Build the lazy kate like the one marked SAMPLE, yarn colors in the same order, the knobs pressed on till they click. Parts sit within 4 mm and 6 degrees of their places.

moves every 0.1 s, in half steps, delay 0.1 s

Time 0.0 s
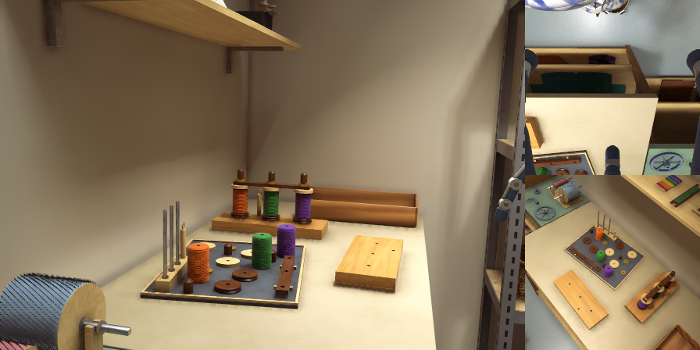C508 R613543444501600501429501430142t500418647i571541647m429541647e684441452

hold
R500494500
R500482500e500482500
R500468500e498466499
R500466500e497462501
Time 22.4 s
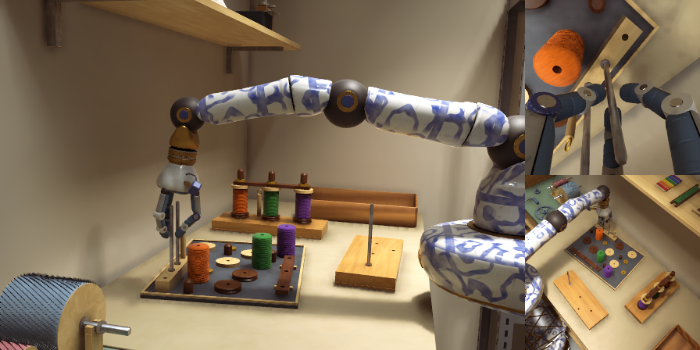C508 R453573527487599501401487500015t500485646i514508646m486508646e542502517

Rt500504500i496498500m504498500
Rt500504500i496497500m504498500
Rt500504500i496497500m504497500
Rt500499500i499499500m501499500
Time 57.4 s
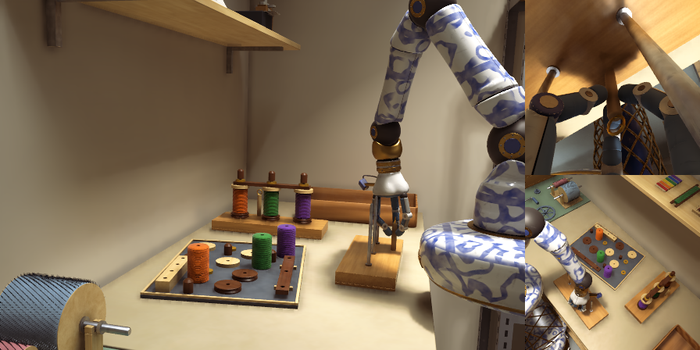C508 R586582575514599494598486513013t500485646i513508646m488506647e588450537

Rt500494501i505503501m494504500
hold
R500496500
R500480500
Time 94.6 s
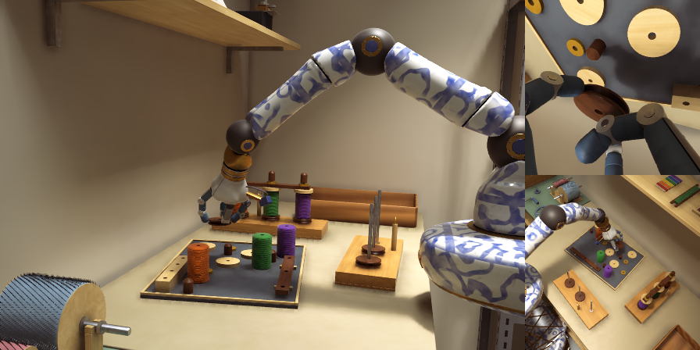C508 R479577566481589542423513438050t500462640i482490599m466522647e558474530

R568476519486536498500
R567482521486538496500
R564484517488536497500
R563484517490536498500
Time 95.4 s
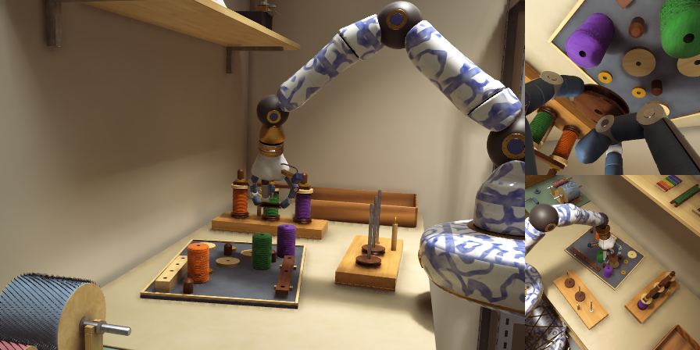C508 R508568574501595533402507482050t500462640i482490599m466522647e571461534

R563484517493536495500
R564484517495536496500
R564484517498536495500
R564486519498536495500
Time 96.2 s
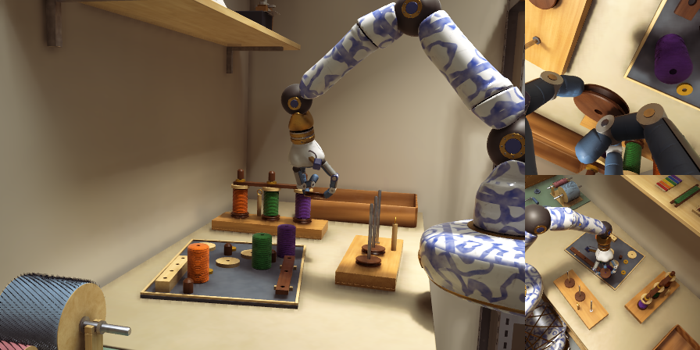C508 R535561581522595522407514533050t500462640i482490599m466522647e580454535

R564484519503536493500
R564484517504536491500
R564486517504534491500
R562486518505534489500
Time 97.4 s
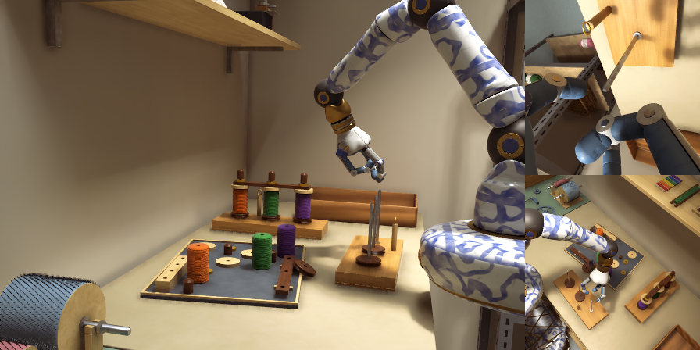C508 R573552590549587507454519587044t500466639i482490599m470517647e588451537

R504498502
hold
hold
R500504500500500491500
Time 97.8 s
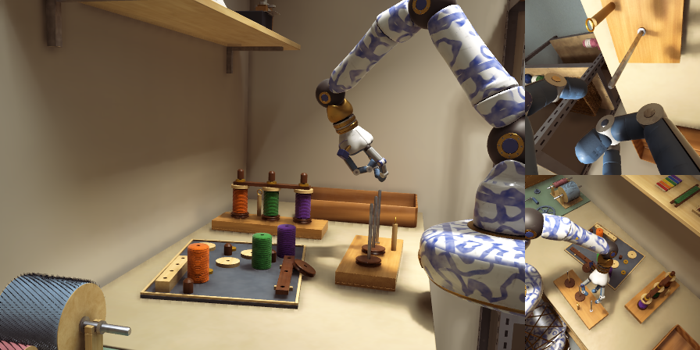C508 R574552591550586506456519588044t500466639i482490599m470517647e588451537

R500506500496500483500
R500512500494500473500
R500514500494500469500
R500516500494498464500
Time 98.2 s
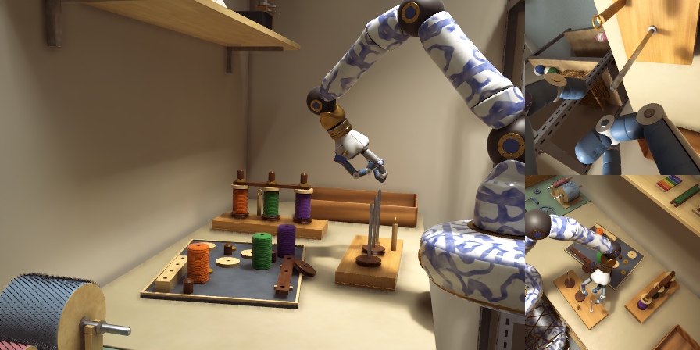C508 R575553591561579504459527587044t500466639i482490599m470517647e583455539

R502516501492498464500
R502516501492500464500
R503516499492500464500
R501516498494500469500
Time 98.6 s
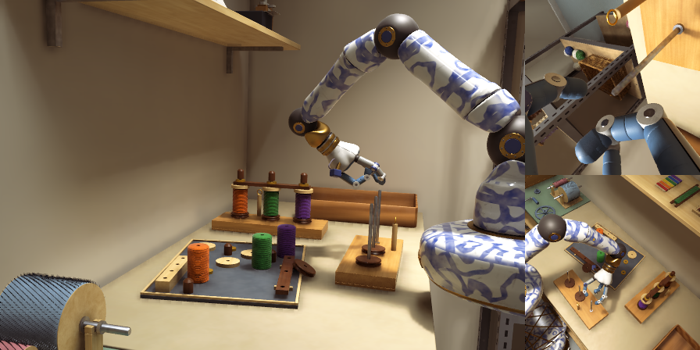C508 R575556591580560500468542585044t500466639i482490599m470517647e572466544

R501514498496500474500
R503514499500498485500
R501516498503496493500
R501514498506496496500
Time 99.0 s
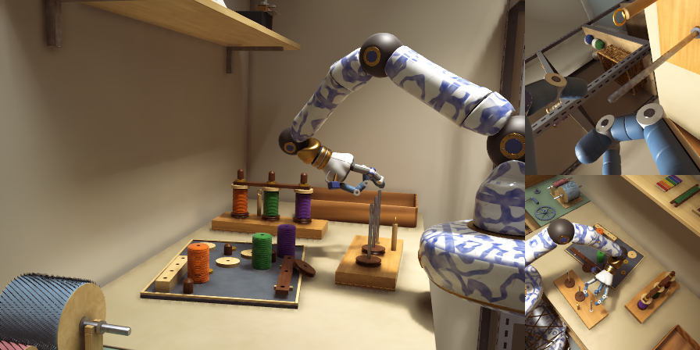C508 R576559590588547500474548584044t500466639i482490599m470517647e565476546

R500512500507496499500
R500508500
hold
hold
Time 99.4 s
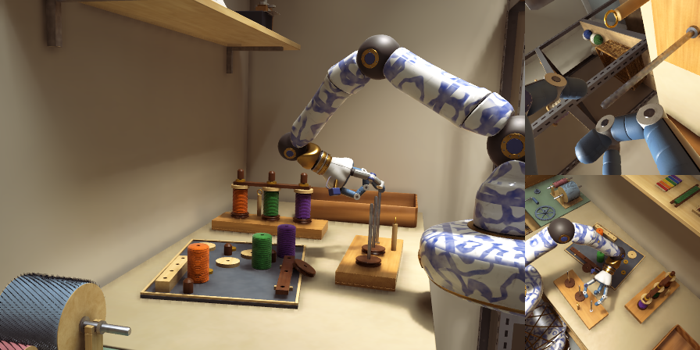C508 R576561590589546504473545585044t500466639i482490599m470517647e563477545

hold
R500488500
R500478500
R502472501
R502470501
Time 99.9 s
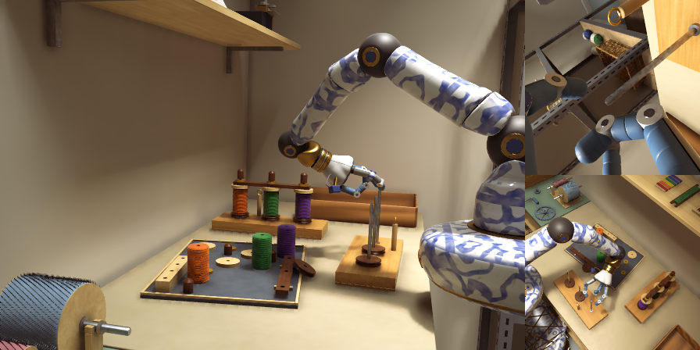C508 R576559590588547504473545585044t500466639i482490599m470517647e564476545

R500474500
R501480498
hold
R500496500
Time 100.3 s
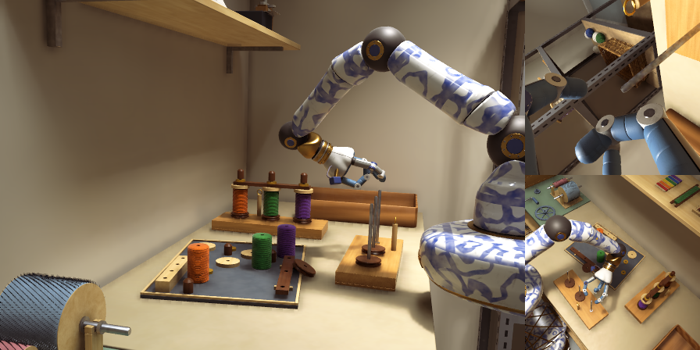C508 R576554590588547504473545585044t500466639i482490599m470517647e565473543

hold
hold
R500510500497498503500
R500522500496496505500
R500526500496494505500
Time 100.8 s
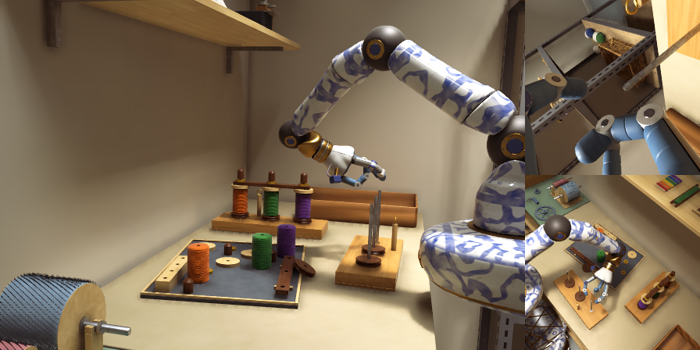C508 R576554590588547504472545585044t500466639i482490599m470517647e566472543

R500524500496494505500
R501520498500494504500
R501516498504496502500
R501512498506496501500
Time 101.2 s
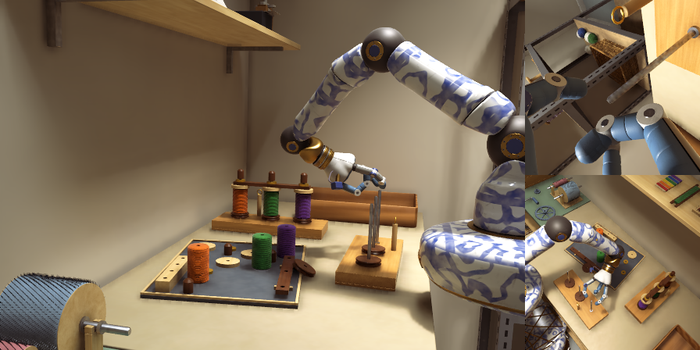C508 R576559590586550506467546582044t500466639i482490599m470517647e565473544

R500512500
R500506500504498502500
hold
hold
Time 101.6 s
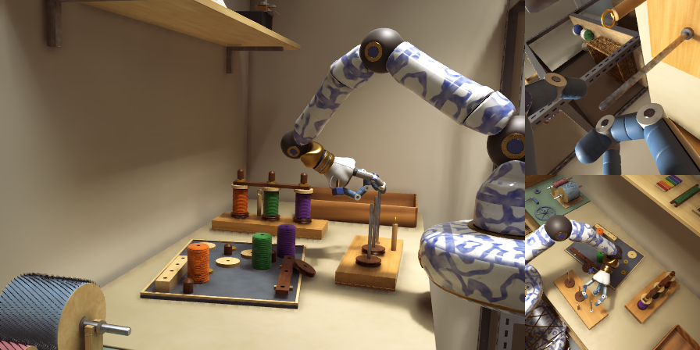C508 R576562590586550510465543583044t500466639i482490599m470517647e564474543

hold
R500490500
R500478500
R500470500
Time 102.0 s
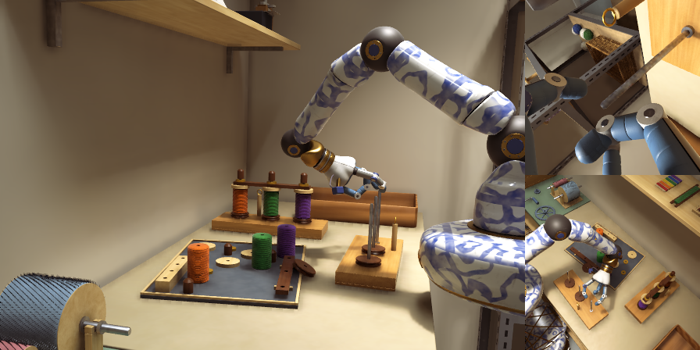C508 R576560590586550510465543583044t500466639i482490599m470517647e565473543

R500470500
R500476500
R500482500
R503490499
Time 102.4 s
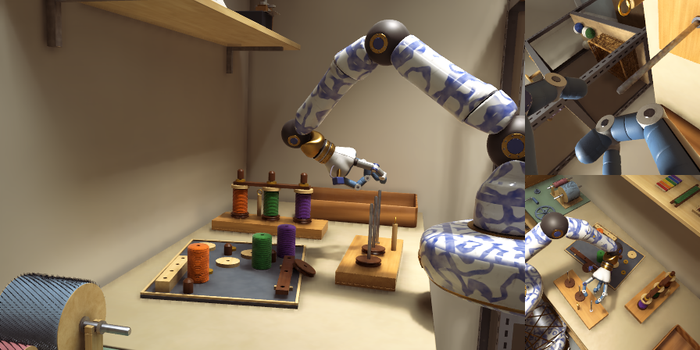C508 R576555590586551510465543583044t500466639i482490599m470517647e566470541

hold
R500498500
hold
R500502500
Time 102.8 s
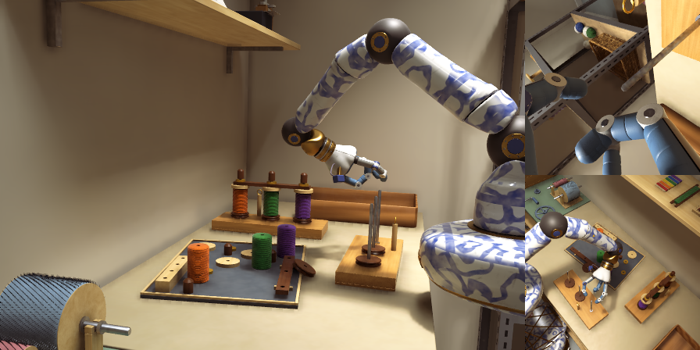C508 R576554590586550510465543583044t500466639i482490599m470517647e567469541

R500508500500498504500
R497514501502498510500
R497520501503496514500
R497524503504494515500e514486502
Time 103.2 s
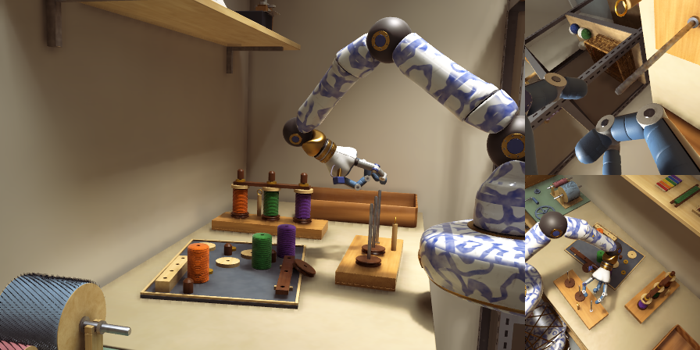C508 R575556590583554512462541583044t500466639i482490599m470517647e567468541

R499524502503494512500
R499522502503496512500
R498518499
R500514500503498503500
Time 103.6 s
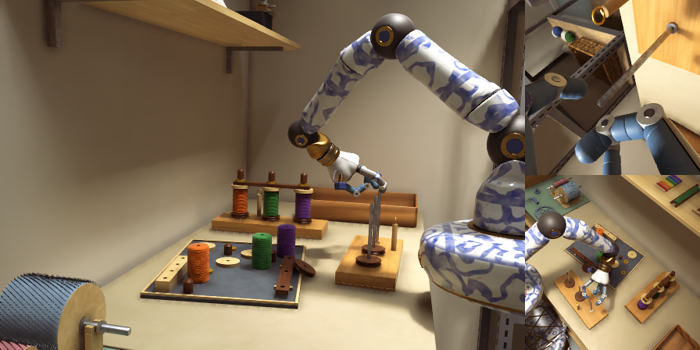C508 R575561591578561516456535583044t500466639i482490599m470517647e569466541

R500512500
R500510500
hold
R500502500
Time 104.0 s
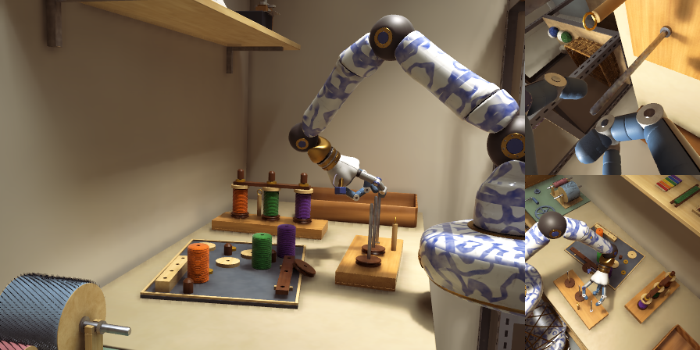C508 R575564591577561517455534583044t500466639i482490599m470517647e569467541

hold
hold
R500490500
R500478500
R501470498
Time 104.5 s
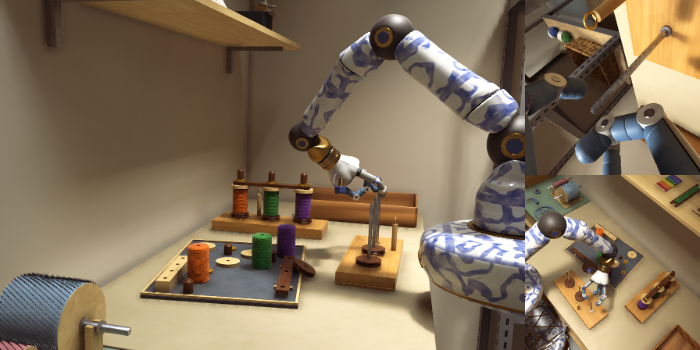C508 R575562591577561517455534583044t500466639i482490599m470517647e569467541

R501470498
R500474500
R499482502
R500490500
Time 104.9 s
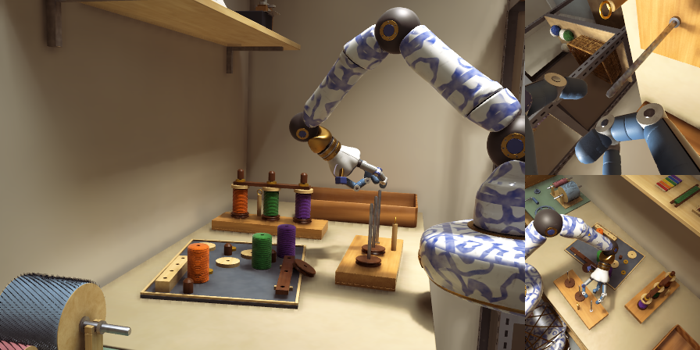C508 R575557591577561517455534583044t500466639i482490599m470517647e571464539

hold
hold
hold
R502510501501498503500
R503522499501496507500
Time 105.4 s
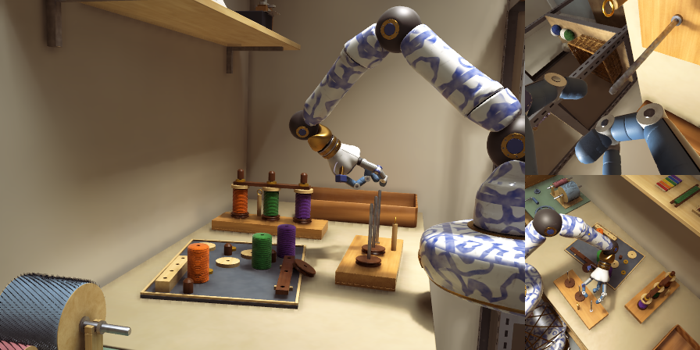C508 R575556591577561517455534583044t500466639i482490599m470517647e571463539

R503526499500496509500
R501526498501498507500
R501522498
R501516498501498503500
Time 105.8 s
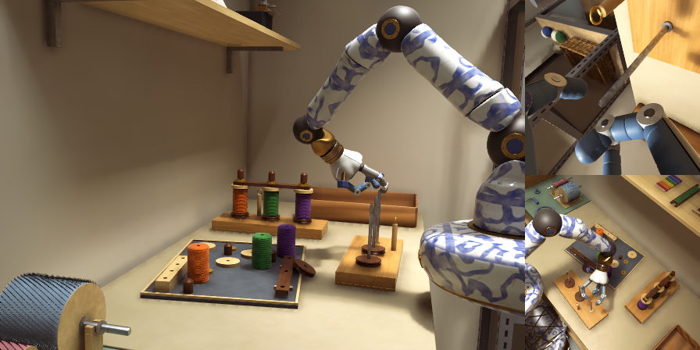C508 R575561591574565519452531582044t500466639i482490599m470517647e572463539

R502512501
R500512500
R500508500
hold
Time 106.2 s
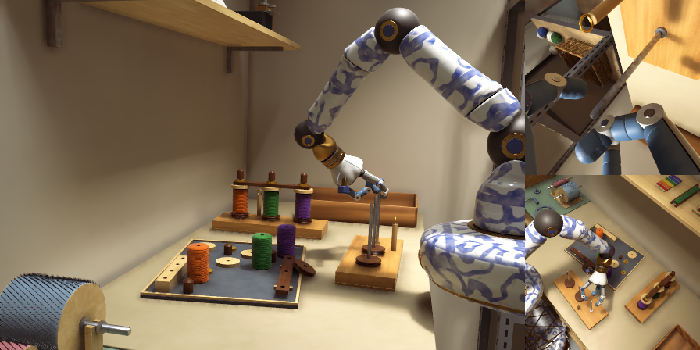C508 R575564590573565520451530582044t500466639i482490599m470517647e571464539

hold
R500488500
R500478500
R500470500
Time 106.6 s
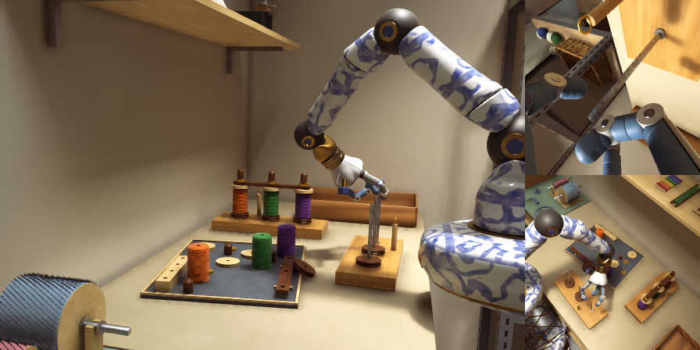C508 R575564590573565520451530582044t500466639i482490599m470517647e571464539

R500470500
R500474500
R501482498
R500490500
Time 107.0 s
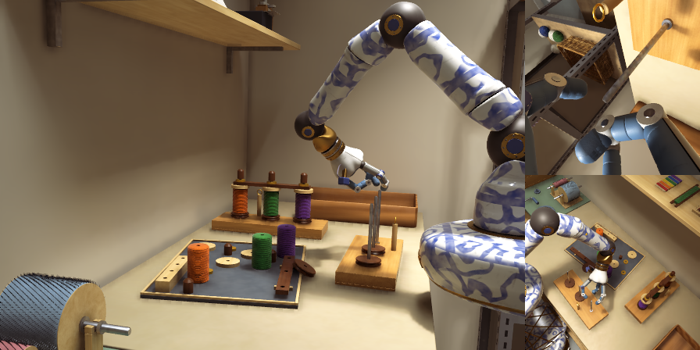C508 R575558590573566520450530582044t500466639i482490599m470517647e573461538

hold
hold
hold
R501512498498500499500
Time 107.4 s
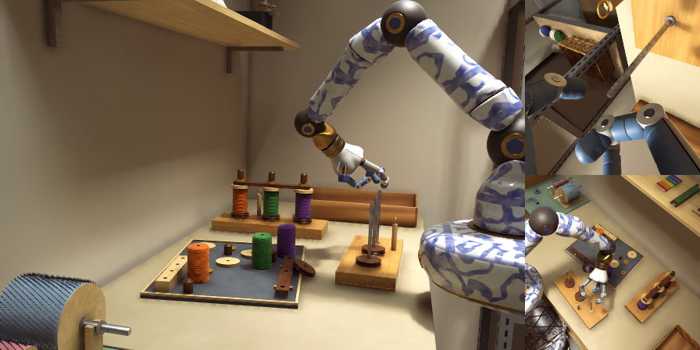C508 R575557590573565520451530582044t500466639i482490599m470517647e574460537

R499522497496500498500
R498528499494500499500
R498528499494500499500
R500522500
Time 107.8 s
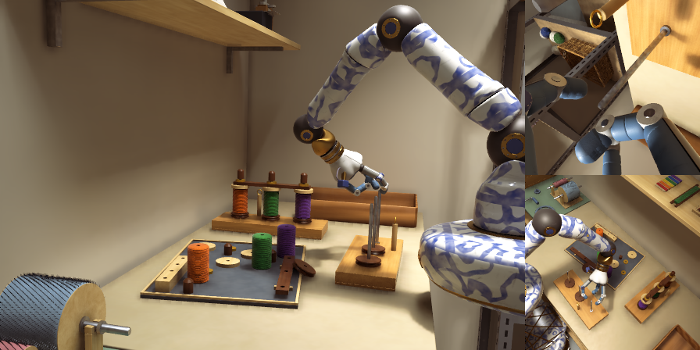C508 R575562590573566518451533581044t500466639i482490599m470517647e572462539

R500518500500498500500
R501514498502498501500
R501512498
R500506500502500501500
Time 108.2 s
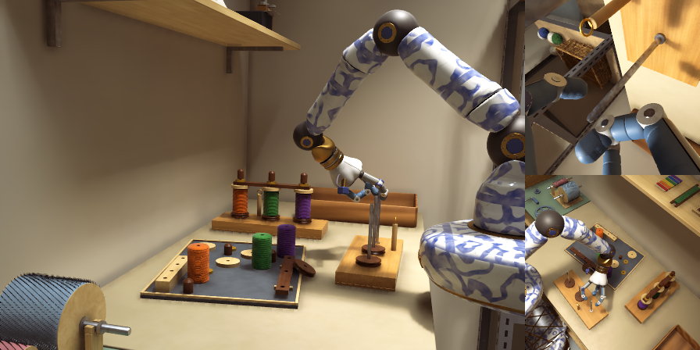C508 R575565590573565518450533580044t500466639i482490599m470517647e570465540

hold
hold
R500488500
R500478500
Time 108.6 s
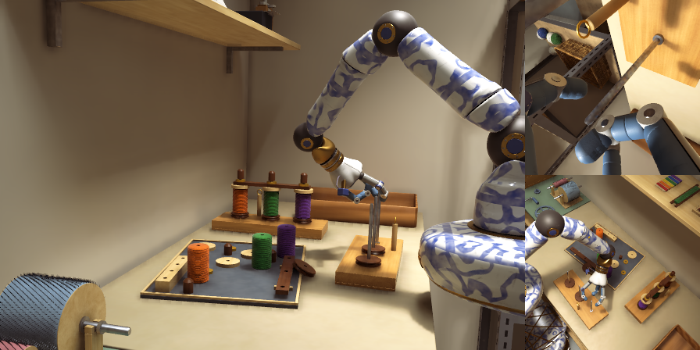C508 R575566590573566519450533580044t500466639i482490599m470517647e570465540

R501470498
R500470500
R500476500
R500482500
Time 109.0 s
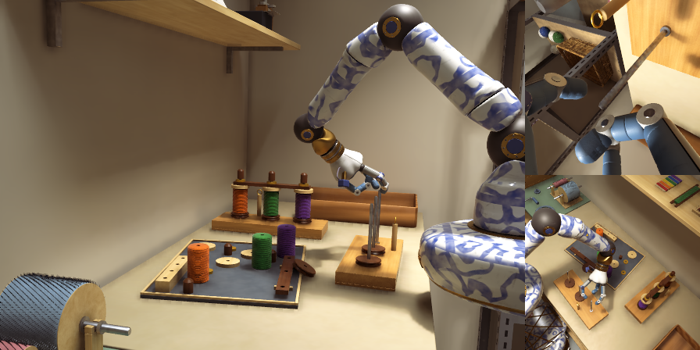C508 R575560590573566519450532580044t500466639i482490599m470517647e572462538

R500490500
hold
hold
hold
R502510501496498498500
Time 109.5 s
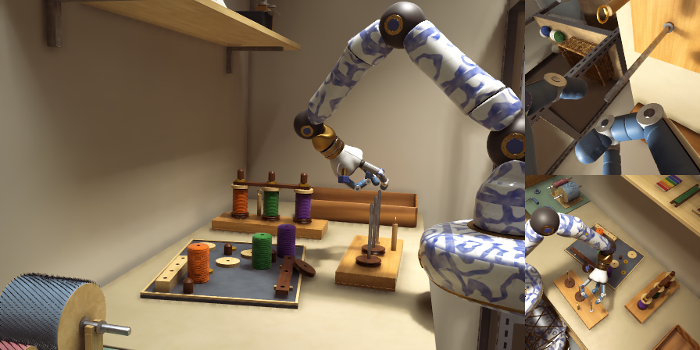C508 R575558590573566519450532580044t500466639i482490599m470517647e573461538

R502522501494498499500
R501526503494498499500
R502524501494498499500
R502520501498498499500
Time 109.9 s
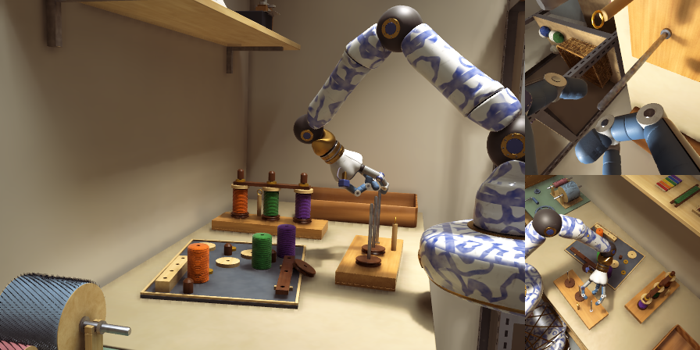C508 R575562590573566517450535579044t500466639i482490599m470517647e572463539

R500518500
R500514500502498501500
R500510500504498502500
R501506498
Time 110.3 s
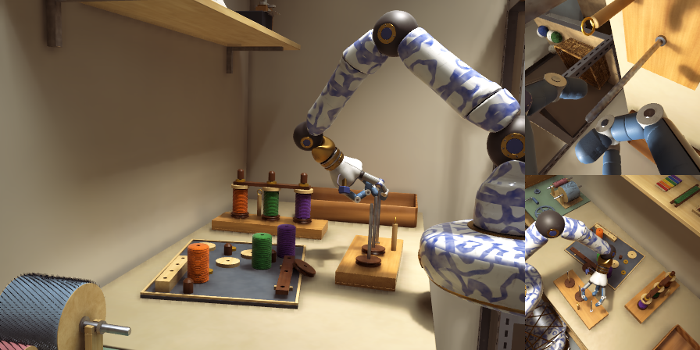C508 R575566590573566518449536578044t500466639i482490599m470517647e570465540

hold
R500500500
hold
R500498500
R500488500
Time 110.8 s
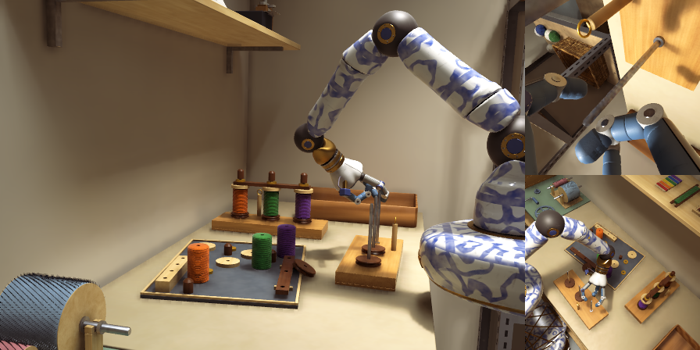C508 R575566590573566519448535578044t500466639i482490599m470517647e570465540

R500478500
R500472500
R500470500
R500474500
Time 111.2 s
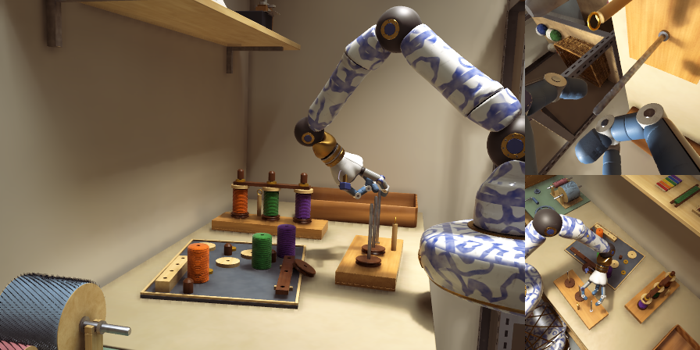C508 R575562590573566519448535578044t500466639i482490599m470517647e571463539

R500482500
R500490500
hold
hold
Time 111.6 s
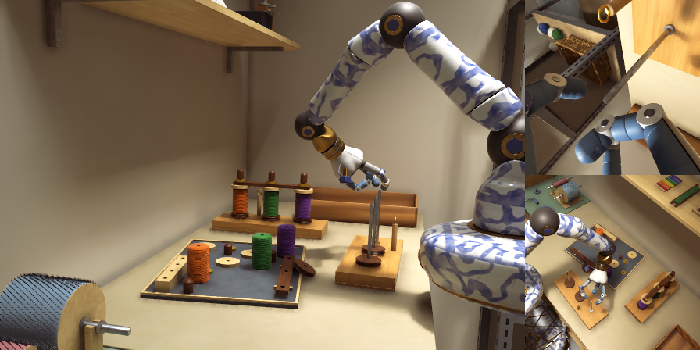C508 R575559590573566519448535578044t500466639i482490599m470517647e573461538

hold
Rt500485503m492505501
hold
Rt500486503m492505501
Rt500491501m493505500
Rm494504499
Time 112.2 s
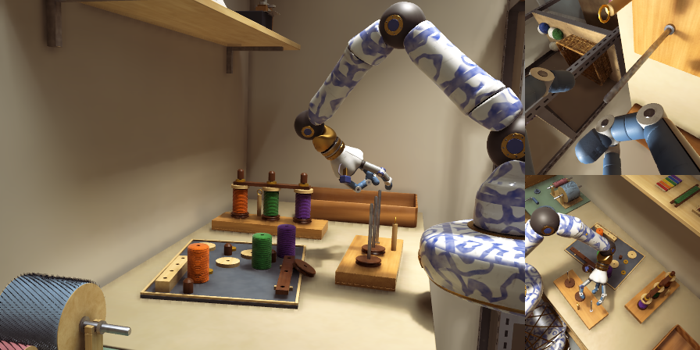C508 R575559590573566519448535578058t500452642i482490599m463521648e573461538

Rt500497500m494504499
Rt500500499m495503499
hold
Rt500500499
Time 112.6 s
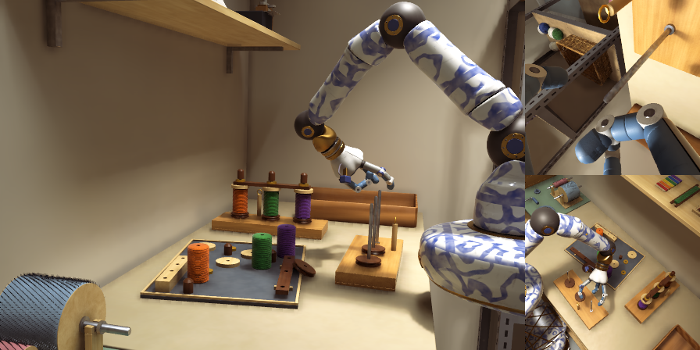C508 R575559590573566519448535578067t500447643i482490599m456525647e573461538

Rt500500499
Rt500500499
hold
R501496498t500501499
R492480492499500502500
R479466482499500506500t500502499
R456468461500498515500e523470477
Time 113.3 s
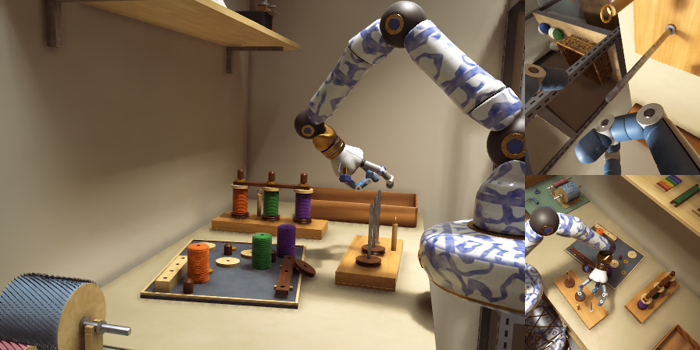C508 R575557590573566519448535578067t500448640i482490599m454526646e574460537

R436480441501496527500
R428500436503494534500
R426516435501494538500
R426522435500494539500
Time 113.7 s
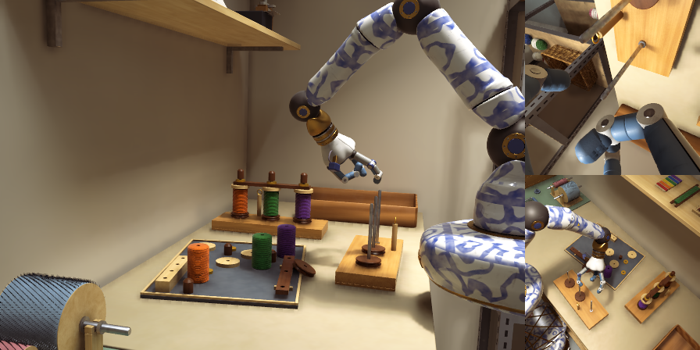C508 R563553579560577522441524577066t500450640i482490599m454526646e578453531

R428524436500494539500
R428532436501492538500
R426542435501492538500
R428556436502494536500
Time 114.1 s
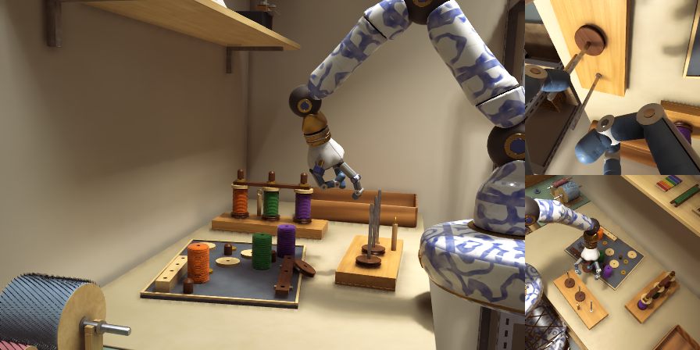C508 R547559566536590525433506574066t500450640i482490599m454526646e581450525

R434566441503494534500
R440576448501496527500
R446582454501496522500
R455580463501496518500
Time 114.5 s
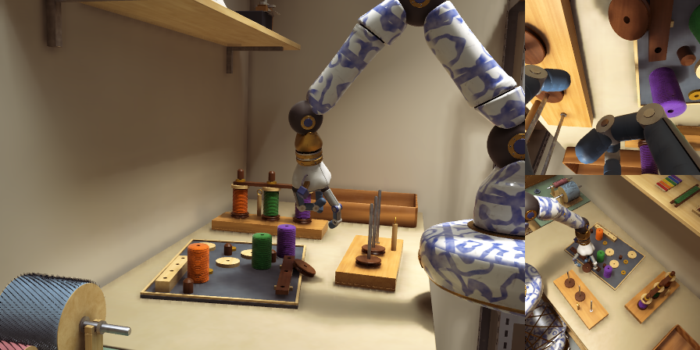C508 R532573553514595528430489571066t500450640i482490599m454526646e575452520

R465572470501496513500
R478554480500498511500
R485534489
R493516495
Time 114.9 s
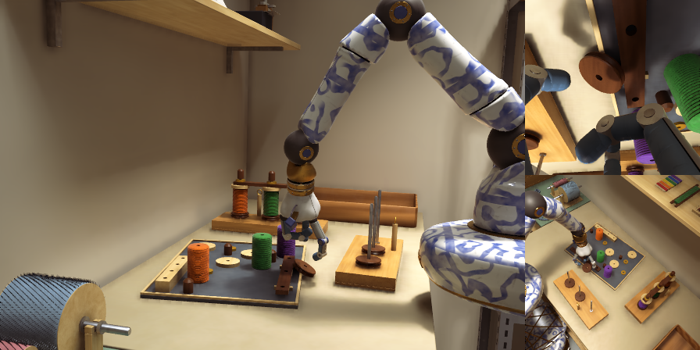C508 R524588546504596528430482570066t500450640i482490599m454526646e566460517

R498506499
hold
hold
R503518499501500503500
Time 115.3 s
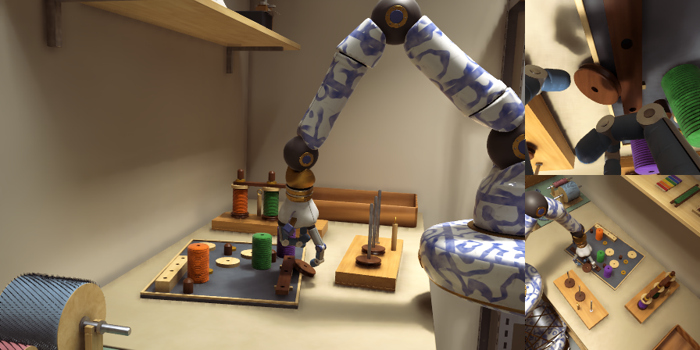C508 R523590546503596528430482569066t500450640i482490599m454526646e564461517

R505536498502500505500
R502540496
R496530498
R496518500
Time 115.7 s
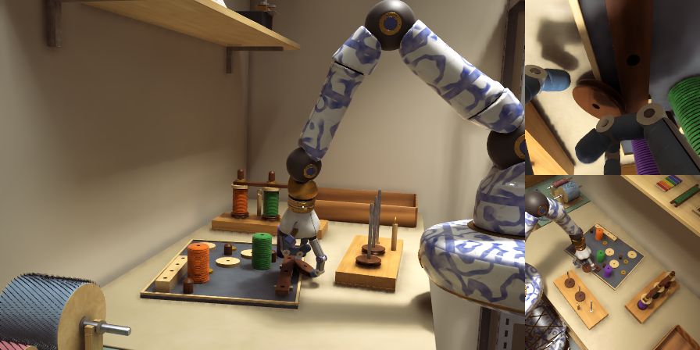C508 R523597545501596529431479569066t500450640i482490599m454526646e561464514

R500506500
hold
hold
Rt500505500m508496500
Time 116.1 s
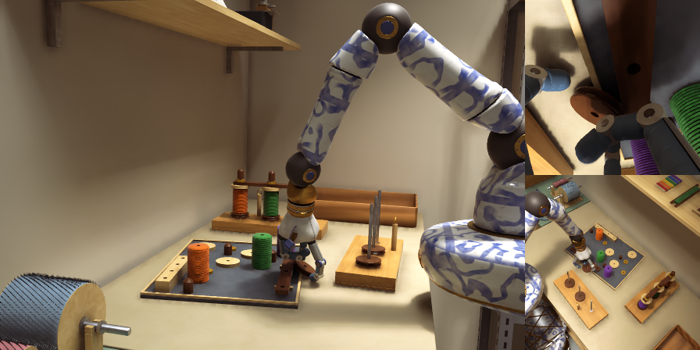C508 R523598545500596529431479569066t500450640i482490599m454526646e559466514

Rt500513500
Rt500512500m508496500
Rt500509499m507496500
Rt500504499m506496500
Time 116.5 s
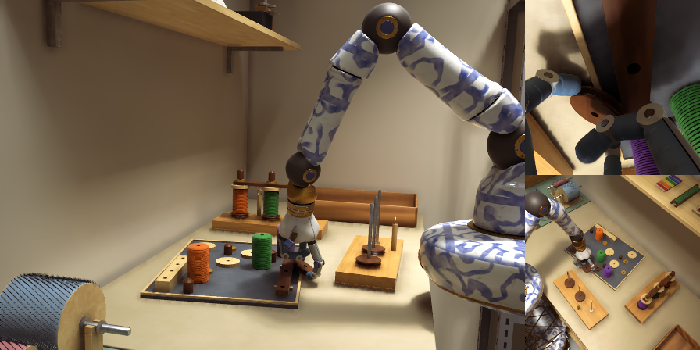C508 R523598545500596529431479569053t500461640i482490599m462522646e559466514

Rt500503499m506496500
Rm506496500
Rt500503499m506495500
hold
